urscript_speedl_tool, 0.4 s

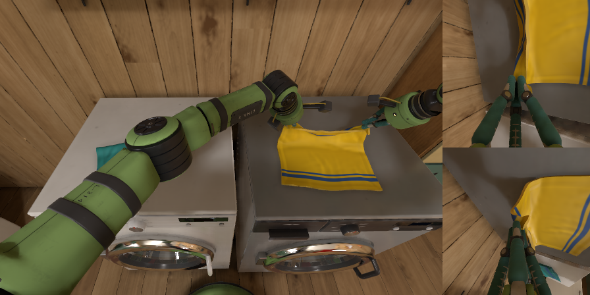R 458 433 469, -17 85 50, 27 53 -81, 5. L 226 432 482, 45 79 43, 31 31 -90, 6. Camera 556, 0 76 65, 100 0 0

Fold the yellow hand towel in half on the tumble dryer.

speedl(in_tool([-0.041, 0.140, -0.027, -0.09, 0.04, 0.05]), a=5) # right
rq_move(255) # right
speedl(in_tool([-0.065, 0.131, 0.004, -0.10, -0.09, 0.04]), a=5) # left
rq_move(244) # left
